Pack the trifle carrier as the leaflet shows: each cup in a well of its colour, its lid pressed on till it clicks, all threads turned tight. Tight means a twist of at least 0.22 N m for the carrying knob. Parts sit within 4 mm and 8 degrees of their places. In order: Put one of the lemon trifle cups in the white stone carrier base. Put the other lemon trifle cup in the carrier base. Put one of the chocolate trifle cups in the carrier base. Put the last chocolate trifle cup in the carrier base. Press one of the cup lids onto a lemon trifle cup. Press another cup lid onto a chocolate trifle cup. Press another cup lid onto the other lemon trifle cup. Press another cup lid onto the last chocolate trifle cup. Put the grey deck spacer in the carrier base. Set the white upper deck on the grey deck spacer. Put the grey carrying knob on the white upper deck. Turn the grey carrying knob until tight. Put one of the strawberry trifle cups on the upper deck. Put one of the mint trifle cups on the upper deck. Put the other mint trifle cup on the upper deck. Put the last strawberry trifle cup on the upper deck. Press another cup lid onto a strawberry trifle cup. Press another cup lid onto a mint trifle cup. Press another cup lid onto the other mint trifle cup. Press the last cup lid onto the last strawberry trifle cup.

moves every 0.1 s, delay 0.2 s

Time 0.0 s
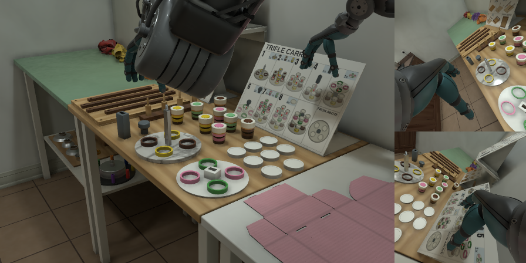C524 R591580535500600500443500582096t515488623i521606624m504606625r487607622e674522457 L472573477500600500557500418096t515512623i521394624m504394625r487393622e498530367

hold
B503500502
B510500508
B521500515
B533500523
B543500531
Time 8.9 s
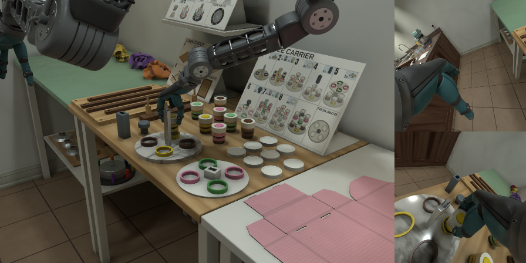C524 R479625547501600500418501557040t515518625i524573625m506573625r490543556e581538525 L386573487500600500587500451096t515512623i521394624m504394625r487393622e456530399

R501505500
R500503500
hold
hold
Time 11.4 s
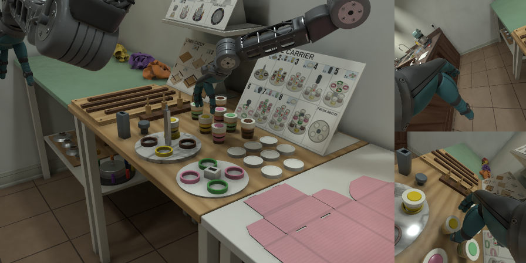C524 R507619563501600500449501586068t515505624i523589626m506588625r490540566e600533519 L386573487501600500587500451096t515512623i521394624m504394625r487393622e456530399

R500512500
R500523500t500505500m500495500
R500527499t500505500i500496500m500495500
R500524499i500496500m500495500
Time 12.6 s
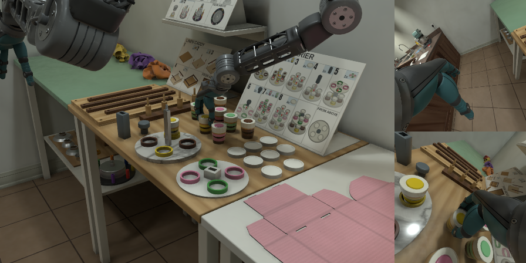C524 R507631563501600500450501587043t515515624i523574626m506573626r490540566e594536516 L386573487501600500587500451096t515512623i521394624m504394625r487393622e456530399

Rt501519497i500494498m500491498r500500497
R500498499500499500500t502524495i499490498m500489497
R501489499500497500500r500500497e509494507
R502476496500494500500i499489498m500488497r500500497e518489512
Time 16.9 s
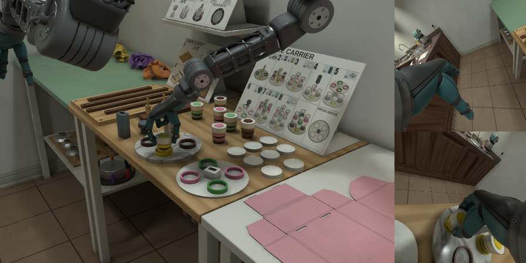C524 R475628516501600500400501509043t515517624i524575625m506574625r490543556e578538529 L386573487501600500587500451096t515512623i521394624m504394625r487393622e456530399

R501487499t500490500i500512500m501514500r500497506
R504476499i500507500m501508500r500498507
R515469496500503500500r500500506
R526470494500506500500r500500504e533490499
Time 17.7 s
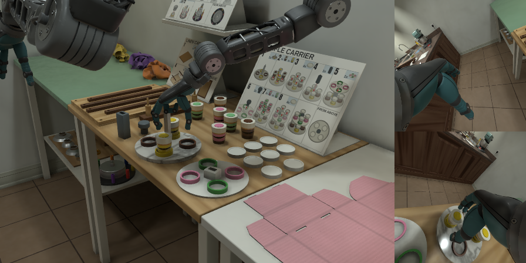C524 R486614515501600499402501520069t515505624i524589626m507588625r490540565e595533527 L386573487501600500587499451096t515512623i521394624m504394625r487393622e456530399

R534499515501520500500
R534499517500520500500
R533500518500520500500
R532501518501520499500e520490476
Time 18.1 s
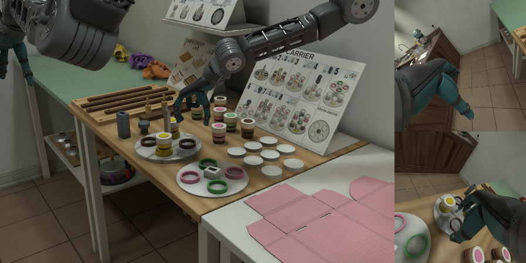C524 R502613521501600499413501550069t515505624i524589626m507588625r490540566e607529516 L386573487501600500587499451096t515512623i521394624m504394625r487393622e456530399

R532501518501520499500
R532501520501520500500
R531503521500520500500
R530504521500520500500
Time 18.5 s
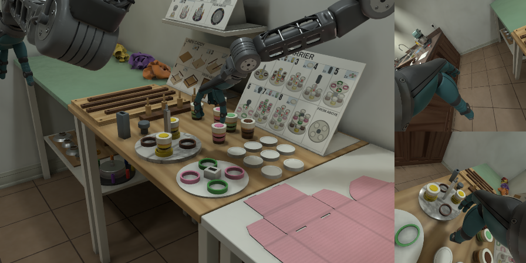C524 R515613528501600499431501572069t515505624i524589626m507588625r490540566e615525506 L386573487501600500587499451096t515512623i521394624m504394625r487393622e456529399

R529504523500520500500
R529505523501520499500e504497483
R528506524501520499500
R527506525501520499500
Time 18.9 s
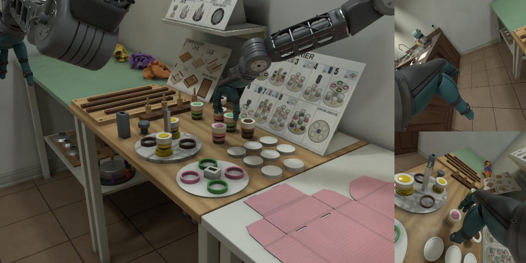C524 R526615536500600499451501587069t515505624i524589626m507588625r490540566e618523498 L386573487501600500587499451096t515512623i521394624m504394625r487393622e456530399

R526507525500520500500
R524508525500519500500
R520507522500516500500
R515505517500512500500e496503498
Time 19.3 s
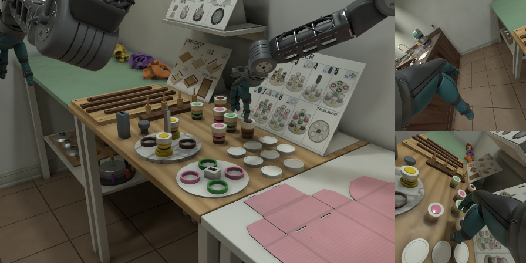C524 R538618547500600499480501598069t515505624i524589626m507588625r490540566e617524492 L386573487501600500587500451096t515512623i521394624m504394625r487393622e456530399

R508503510
R503501504501502499500
hold
hold
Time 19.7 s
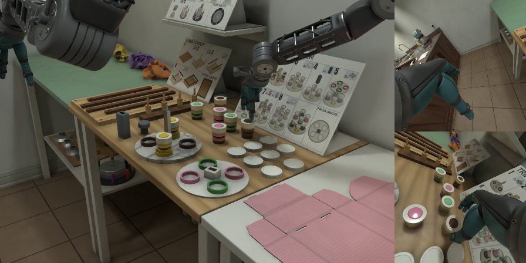C524 R542619552500600499491501600069t515505624i524589626m507588625r490540566e616524492 L386573487501600500587500451096t515512623i521394624m504394625r487393622e456530399

R499512500t500506500i500496500m500495500
R499523500
R499527500t500506500i500496500m500495500e489509508
R500523500t500505500i500496500m500495500e492507510
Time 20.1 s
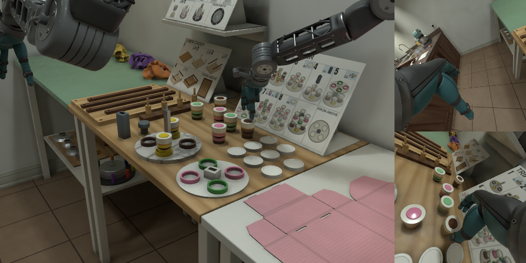C524 R542622552501600500491500600063t515508624i524587626m507586625r490540566e613526491 L386573487501600500587499451096t515512623i521394624m504394625r487393622e456530399

R500516501t500504500i500495500m500495500e494505507
R500509499t500504500i500495500m500495500
Rt500504500i500495500m500495500
Rt500504500i500495500m500495500
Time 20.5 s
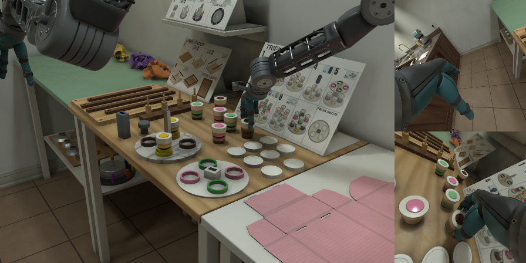C524 R542631552501600500491500600050t515514624i524580626m507579625r490540566e611529494 L386573487500600500587500451096t515512623i521394624m504394625r487393622e456529399

Rt500504500i500495500m500495500
Rt500499500i500495500m500499500
R500500500i500494500
Rt500505500i500498500m500497499
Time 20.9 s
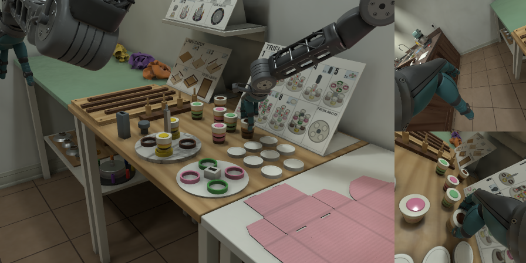C524 R542631552501600500491500600043t515516624i524575626m507575626r490540566e611528494 L386573487501600500587500451096t515512623i521394624m504394625r487393622e456530399

Rt501515498i499496499m500493498r500501498
R500498500t502523496i499493498m499490497r500500497
R497489500t502523495i499490498m499489497r500500497
R494477499t501522495i499488498m500488497r500500497
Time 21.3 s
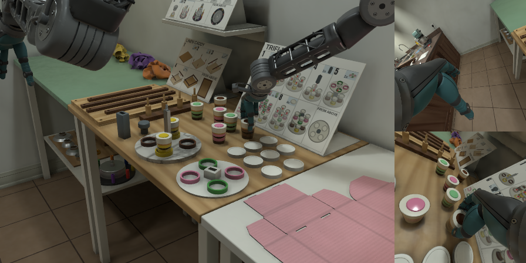C524 R542631552501600500491500600041t515517624i524574626m506574625r490541564e611528494 L386573487501600500587499451096t515512623i521394624m504394625r487393622e456530399

R489463498500497500500r500500497
R485453497500494500500r500500497e517488506
R482448496500491500500r500501497e518486512
R480447496500489500500e516487515
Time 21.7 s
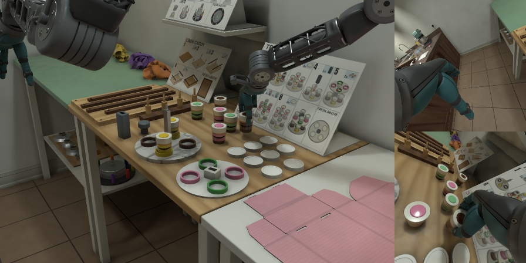C524 R539620551501600500489500599040t515518624i524573626m506573625r490540560e615525494 L386573487501600500587499451096t515512623i521394624m504394625r487393622e456530399

R477448495500489500500e511490516
R473451494500489500500t502522495r500501498e505496517
R465456491500489500500e496504518
R458462490500488500500
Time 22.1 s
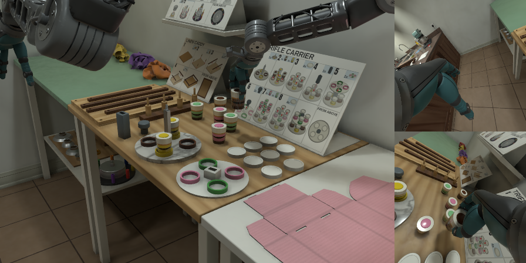C524 R530598550501600500474500597040t515518624i524573626m507573625r490541558e620521500 L386573487501600500587499451096t515512623i521394624m504394625r487393622e456530399

R452471489500488500500
R449479489499489500500
R446488488499489500500
R444493487500489500500
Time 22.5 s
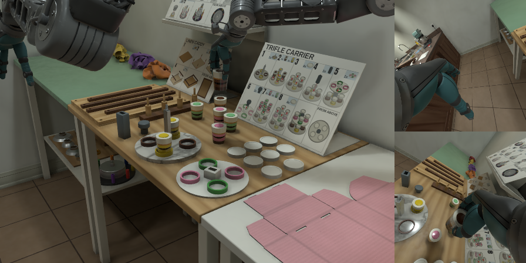C524 R513584545501600500459500591040t515518624i524573626m507573625r490542556e611528507 L386573487500600500587500451096t515512623i521394624m504394625r487393622e456530399

R444498486500489500500
R444501486500489500500e453519511
R445506487500489500500e454516511
R446511488500489501500
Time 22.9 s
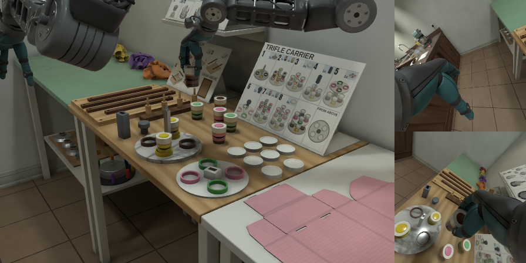C524 R488582539502600500444501583040t515518624i524573626m507573625r490542556e593538512 L386573487500600500587500451096t515512623i521394624m504394625r487393622e456530399

R451522488499489501500
R457533490499489501500
R468544492499489500500
R479550495500489500500
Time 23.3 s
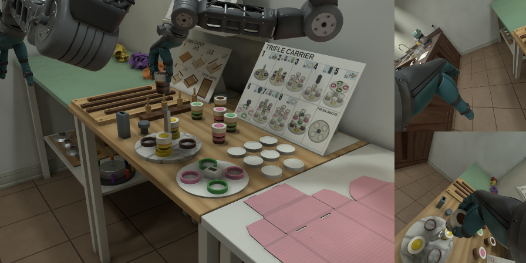C524 R467591535502600500431501573040t515518624i524573626m507573625r490542556e576542514 L386573487500600500587500451096t515512623i521394624m504394625r487393622e456530399

R489553497500489501500
R496552499500490501500
R500543500500492501500
R502531500499495501500
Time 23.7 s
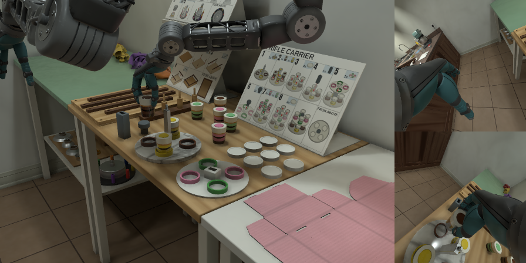C524 R461609534502600500422501563040t515518624i524573626m507573625r490542556e569542516 L386573487500600500587500451096t515512623i521394624m504394625r487393622e456530399

R501516500499497501500
hold
hold
hold
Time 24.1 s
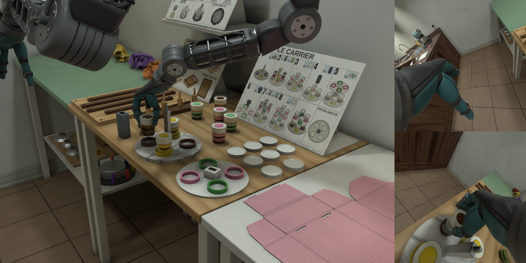C524 R461620534501600500418501558040t515518624i524573626m507573625r490542556e568542517 L386573487500600500587500451096t515512623i521394624m504394625r487393622e456530399

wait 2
R501506499
R501511498
R501514498
R500512500
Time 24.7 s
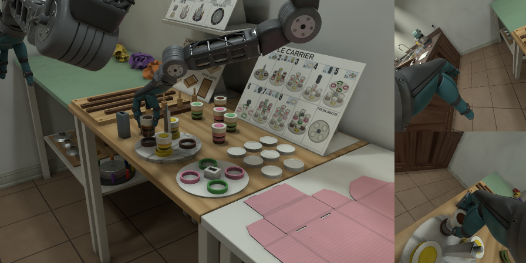C524 R462621534501600500418501558040t515518624i524573626m507573625r490542556e567543516 L386573487501600500587500451096t515512623i521394624m504394625r487393622e456530399

R500510500e496499502
R500508500
R500506500
R501505500
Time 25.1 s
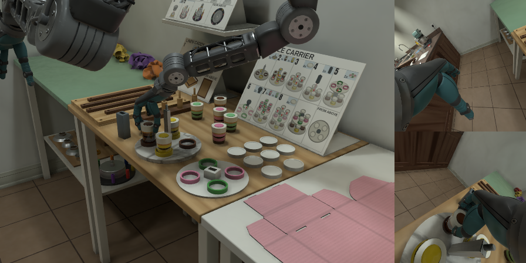C524 R462626533501600500418501558040t515518624i524573626m507573625r490542556e566542516 L386573487500600500587500451096t515512623i521394624m504394625r487393622e456529399

R500503500
hold
hold
Rt503522495i498489497r499501499
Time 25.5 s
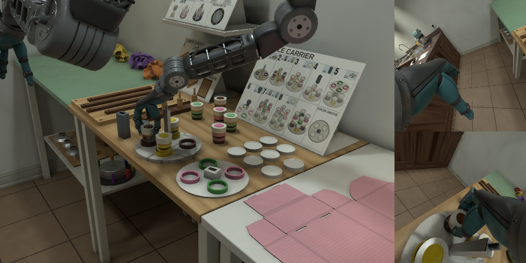C524 R462627533501600500418501558040t515518624i524573626m507573625r490542556e565542516 L386573487501600500587500451096t515512623i521394624m504394625r487393622e456529399

Rt502517497i498492498m500491497r500501500
Rt501506499i500497499m500497499r501500500
R501500500t500499500i501501500m500501500r501499501
Rt500497500i500503500m500503500r500499500
Rt500496500i500505500m500505500
Rt499486500i499516500m500516500r500499504
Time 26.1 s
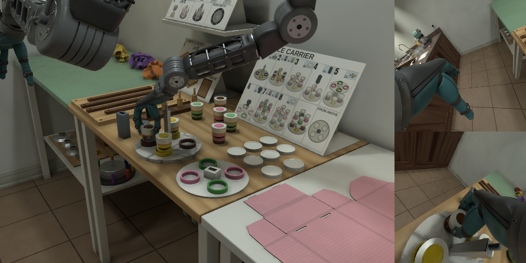C524 R462627533501600500418501558044t516516624i525575625m507575625r491542556e565543516 L386573487501600500587500451096t515512623i521394624m504394625r487393622e456530399

R500498500t500490500i500513500m500513500r500498506
R499487500500501500500t500494500m500508500r500499507
R499473500500502500500i500501500m500501500r500499505
R500459500500506500500r500500504
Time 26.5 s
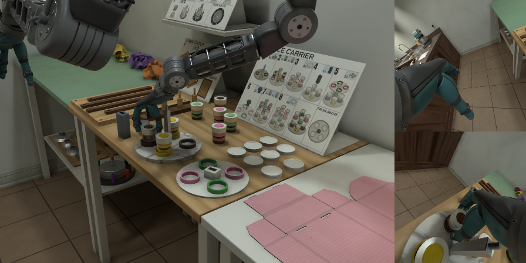C524 R462627533501600500418501558068t515505624i524589626m507589625r490540561e566542516 L386573487501600500587500451096t515512623i521394624m504394625r487393622e456530399

R502451502500509500500
R507449509500511500500
R514454520500512500500
R524467532500512499500e520496509
